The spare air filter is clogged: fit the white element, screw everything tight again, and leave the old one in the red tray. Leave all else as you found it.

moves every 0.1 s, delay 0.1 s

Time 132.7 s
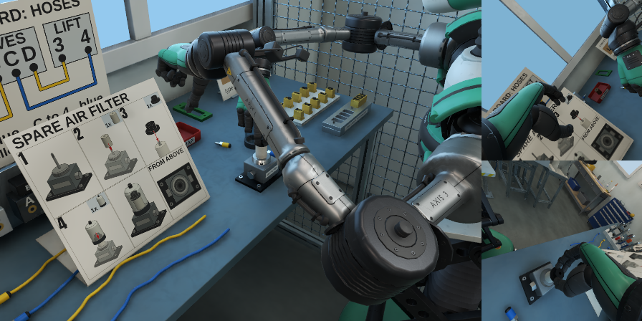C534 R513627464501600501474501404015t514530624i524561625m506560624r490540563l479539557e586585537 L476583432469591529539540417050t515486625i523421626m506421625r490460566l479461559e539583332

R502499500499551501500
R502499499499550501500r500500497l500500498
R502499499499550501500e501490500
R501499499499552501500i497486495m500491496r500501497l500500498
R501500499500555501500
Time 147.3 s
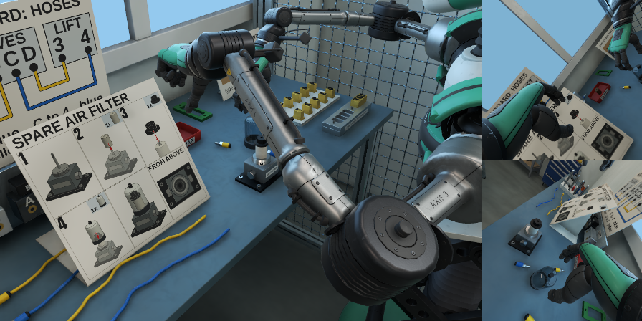C534 R509624503500600500433499426070t515504625i524589626m507589626r490540566l479539560e603584549 L476583432469591529539540417050t515486625i523421626m506421625r490460566l479461559e539582332

R500509499
R501519499e502503501
R502526499
R502526499t500502500i500499500m500497500
R502525499t500507500i500494500m500492500
R502520499t500511500i500490500m500488500
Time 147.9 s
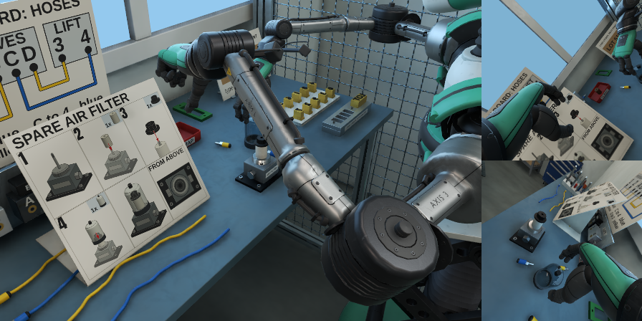C534 R510634503500600500433500426068t515505625i524589626m507588626r490540566l479539560e604587549 L476583432469591529539540417050t515486625i523421626m506421625r490460566l479461559e539582332

R501512499t500510500i500490500m500488500
Rt500510500i500490500m500494500
R500501500t500500499i500500499m500499499
Rt500508499i500498499m500496498r500500499l500500498
Rt501517497i499495499m499491497r500500497
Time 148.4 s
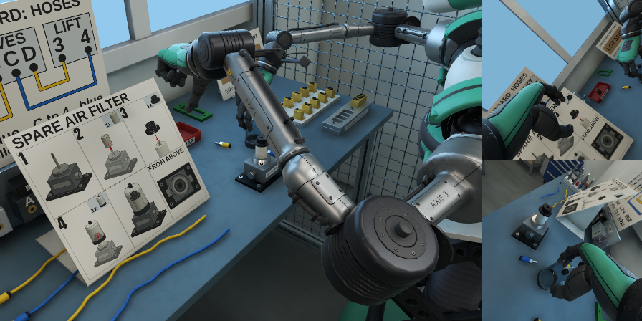C534 R510638503500600500433500426050t515514624i524578625m507578625r490540566l479539560e604589550 L476583432469591529539540417050t515486625i523421626m506421625r490460566l479461559e539582332

Rt501522496i499491499m499489497l501500497
Rt501520496r500500497
R500493499500497500500t501522495i499489498m500486497r500500497l501501498
R500481498501493500500t501522496m500485497l501501498
R500466496501487500500r500500497l500500498
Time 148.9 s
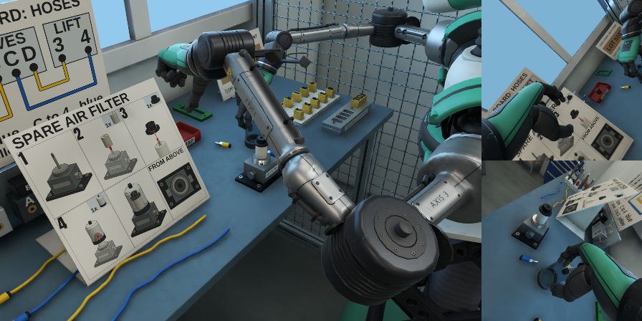C534 R510637502500600500435500424046t516517624i524577625m506577625r490540561l479540556e603588549 L476583433469591529539540417050t515486625i523421626m506421625r490460566l479461559e539582332

R501453495500482500500m500486497l500500498
R501446491500479499500r500501497l500500498e482480490
R502444487500477499500e477477486
R502450478501474500500r500501498l500501498
R503460467501471500500
